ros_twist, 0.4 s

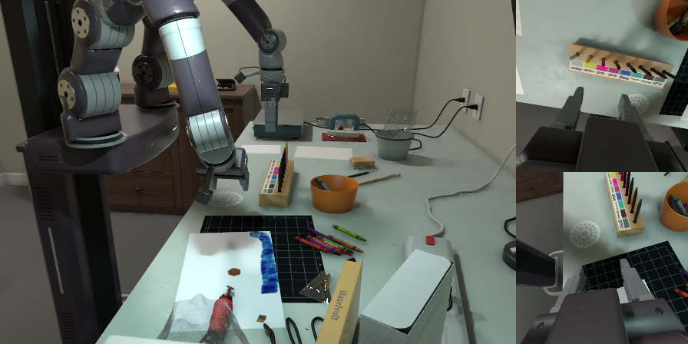R 360 -196 110, 0 71 -70, 100 0 -1, 60. L 421 107 170, 0 1 -100, 0 -100 -1, 60. Base. Camera 539 -1031 442, -13 93 -34, 99 13 -1

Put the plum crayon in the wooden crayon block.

finished: true
